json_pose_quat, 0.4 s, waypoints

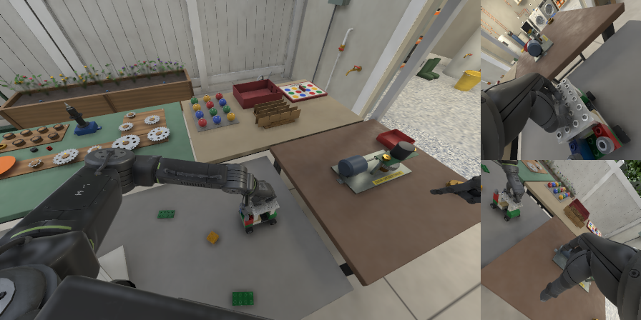R 373 -421 1091, -1 0 -100, 82 57 -1, 60, tips 13 -10 103, 13 87 105, 5 36 62, -8 34 55, -18 33 50. L 431 -18 873, 0 0 -100, -49 87 -1, 5, tips 15 -27 88, 15 -53 91, 5 -37 59, -8 -35 52, -18 -34 47. Base. Head 10 48. Camera 131 11 1430, 66 12 -75, 17 -98 0
{"right": {"position": [0.373, -0.421, 1.091], "rotation": [0.002, -0.461, -0.887, 0.002], "gripper": 0.060, "thumb": [0.013, -0.010, 0.103], "index": [0.013, 0.087, 0.105], "middle": [0.005, 0.036, 0.062], "ring": [-0.008, 0.034, 0.055], "little": [-0.018, 0.033, 0.050]}, "left": {"position": [0.431, -0.018, 0.873], "rotation": [0.000, -0.253, 0.967, -0.003], "gripper": 0.005, "thumb": [0.015, -0.027, 0.088], "index": [0.015, -0.053, 0.091], "middle": [0.005, -0.037, 0.059], "ring": [-0.008, -0.035, 0.052], "little": [-0.018, -0.034, 0.047]}, "base": [0.000, 0.000, 0.000], "head": [0.174, 0.839]}

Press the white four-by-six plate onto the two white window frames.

{"right": {"position": [0.372, -0.420, 1.091], "thumb": [0.013, -0.010, 0.104], "index": [0.012, 0.089, 0.104], "middle": [0.005, 0.036, 0.063]}, "left": {"position": [0.430, -0.017, 0.901], "rotation": [0.002, -0.252, 0.968, -0.004], "gripper": 0.003, "thumb": [0.015, -0.029, 0.090], "index": [0.015, -0.049, 0.092], "middle": [0.005, -0.037, 0.062], "ring": [-0.008, -0.034, 0.056], "little": [-0.018, -0.033, 0.050]}}
